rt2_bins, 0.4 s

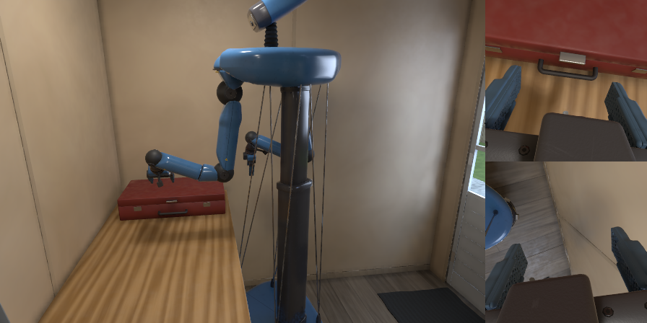R 343 -168 211, 27 -21 -94, 74 -58 35, 94. L 406 399 267, 56 -45 -70, -63 -78 0, 94. Base. Camera -983 1154 785, 70 -66 -27, -69 -72 -2

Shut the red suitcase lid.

1 128 128 128 128 128 128 0 128 128 128 128 128 128 0 128 128 128
